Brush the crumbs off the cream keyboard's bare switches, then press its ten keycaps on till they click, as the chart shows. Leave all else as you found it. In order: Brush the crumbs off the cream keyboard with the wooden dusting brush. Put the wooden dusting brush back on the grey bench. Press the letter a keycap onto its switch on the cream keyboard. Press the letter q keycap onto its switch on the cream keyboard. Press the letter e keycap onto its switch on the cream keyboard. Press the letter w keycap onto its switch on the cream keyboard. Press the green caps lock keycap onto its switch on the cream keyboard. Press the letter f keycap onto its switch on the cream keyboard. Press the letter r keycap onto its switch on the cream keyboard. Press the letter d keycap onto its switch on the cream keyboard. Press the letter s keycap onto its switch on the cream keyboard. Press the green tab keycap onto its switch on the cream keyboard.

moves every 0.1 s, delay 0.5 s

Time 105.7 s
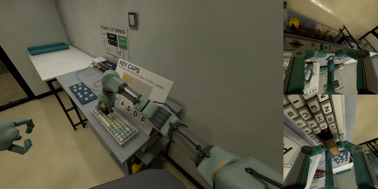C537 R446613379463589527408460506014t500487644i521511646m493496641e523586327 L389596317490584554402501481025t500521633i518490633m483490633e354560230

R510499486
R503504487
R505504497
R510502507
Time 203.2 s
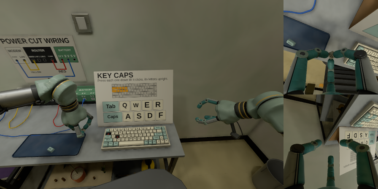C537 R571597344457571556416446504056t500464647i531518647m469518646e627595263 L437611334500600500574500567015t500516633i513493633m486493633e387540289

L524512499
hold
L503502499501501499500
hold
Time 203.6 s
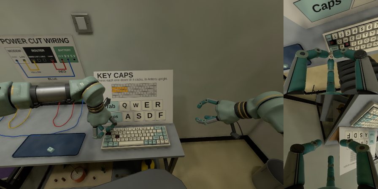C537 R571597344457571556416446504056t500464647i531518647m469518646e627595263 L461614333500600500599500517015t500516633i513493633m486493633e403541299

hold
hold
hold
hold
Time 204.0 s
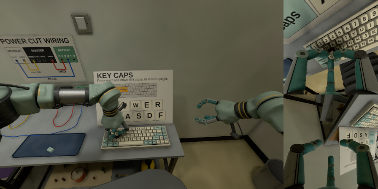C537 R570597344457571556416446504056t500464647i531518647m469518646e627595262 L469618333500600499600500503015t500516633i513493633m486493633e408543302

hold
L499498498
hold
hold
L499498499
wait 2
L499502499
L499505500
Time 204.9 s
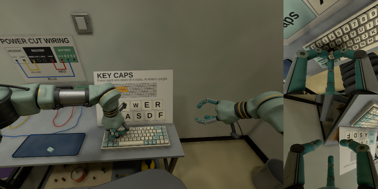C537 R570597344457571556416446504056t500464647i531518647m469518646e627595263 L469618333500600500600500503015t500516633i513493633m486493633e408543301

L499507500
L500507499
L500506499
L500505498t500499499i498501498m502501498
Li499500500m501500500
Lt500501500i501500500m499500500
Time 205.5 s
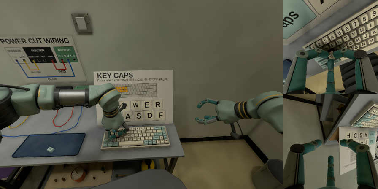C537 R570597344457571556416446504056t500464647i531518647m469518646e627595263 L469619333500600500600500504015t500516633i513493633m486493633e408544302

Lt500503500i502499500m498499500
hold
L499499499
Lt500499500
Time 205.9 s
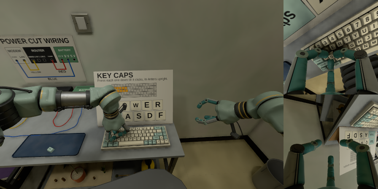C537 R570597344457571556416446504056t500464647i531518647m469518646e627595262 L469621333500600500600500504015t500516632i513492633m486492633e408545302

L499496499t500499500i501499500m498499500
L499494499t500496500i496502500m504502500
L501494499t500495500
L503495499t500495500i495503500m505502500
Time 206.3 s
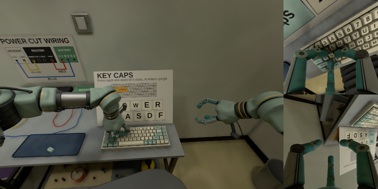C537 R570597344457571556416446504056t500464647i531518647m469518646e627595263 L469621333500600500600500503019t500519632i515492633m485492633e408545302

Lt500496501i495503500m505502500
Lt500496500i495503500m505503500
L500501499t500496500i495503500m505503500
L500503498t500495500i495503500m505503500
L499505498t500495500m504502499
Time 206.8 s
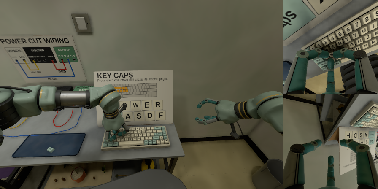C537 R571597344457571556416446504056t500464647i531518647m469518646e627595263 L469620333500600500600500503010t500513632i511494633m488493633e408545302

L500506498t500499499i497501498m503501498
Lt500497497i495503496m505503496
Lt500497498
L499503499m505503497
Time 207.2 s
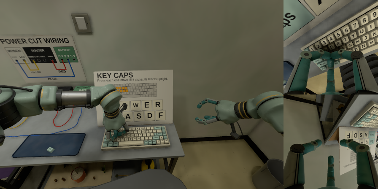C537 R570597344457571556416446504056t500464647i531518647m469518646e627595263 L470620333500600500600500504000t500509633i506497634m493496634e408545302

hold
hold
L494495498
L486487496502501500500t500501499i499500498m501500498
